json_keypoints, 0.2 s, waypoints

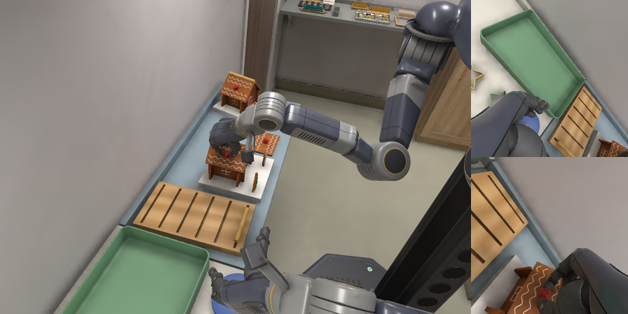R 555 -69 121, -7 -36 -93, 99 -16 -1, 5, tips 16 31 124, 16 60 126, 7 44 66, -10 42 59, -21 40 54. L 490 315 225, 13 -92 -37, -66 -36 66, 96, tips 15 12 123, 21 -106 124, 4 -106 125, -13 -107 122, -28 -104 102. Base. Camera 492 633 722, 4 -75 -66, -99 -10 5
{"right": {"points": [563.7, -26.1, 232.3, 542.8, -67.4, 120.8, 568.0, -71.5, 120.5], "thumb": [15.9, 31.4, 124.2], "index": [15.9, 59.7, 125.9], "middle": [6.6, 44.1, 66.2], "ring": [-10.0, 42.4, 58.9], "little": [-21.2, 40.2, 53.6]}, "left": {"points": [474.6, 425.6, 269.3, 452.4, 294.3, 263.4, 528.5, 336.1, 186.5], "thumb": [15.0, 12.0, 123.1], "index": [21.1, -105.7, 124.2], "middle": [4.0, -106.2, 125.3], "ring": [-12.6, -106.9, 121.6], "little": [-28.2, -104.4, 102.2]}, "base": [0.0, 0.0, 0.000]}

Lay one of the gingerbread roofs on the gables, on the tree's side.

{"right": {"points": [562.6, -28.5, 228.5, 545.5, -71.0, 117.2, 565.3, -74.0, 117.1], "thumb": [16.2, 36.0, 123.1], "index": [16.6, 54.3, 124.4], "middle": [6.6, 44.4, 66.1], "ring": [-10.0, 42.4, 58.3], "little": [-20.8, 40.2, 53.8]}, "left": {"points": [474.5, 425.6, 269.4, 452.3, 294.3, 263.5, 528.4, 336.1, 186.6]}}
